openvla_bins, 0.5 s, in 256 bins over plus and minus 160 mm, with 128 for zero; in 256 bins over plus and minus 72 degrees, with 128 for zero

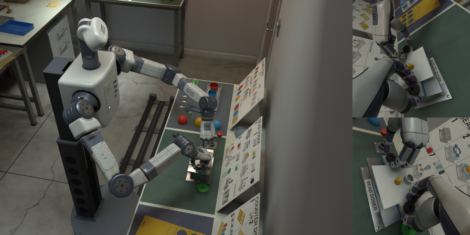R 111 232 1755, -2 77 63, 86 -30 40, 30, tips 14 23 124, 24 69 125, 6 69 125, -10 42 56, -22 42 51. L 138 145 1855, -2 76 65, 3 -65 76, 30, tips 16 -24 125, 24 -68 125, 7 -69 125, -10 -43 56, -22 -42 51. Base. Camera 1405, 2 -76 -64

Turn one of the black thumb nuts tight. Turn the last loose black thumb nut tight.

129 128 128 130 93 98 16 129 139 128 128 121 128 128 120 128 128 127 135 129 126 135 129 128 128 128 93 99 16 127 121 128 127 132 128 127 132 128 128 129 135 128 130 134 128 128 128
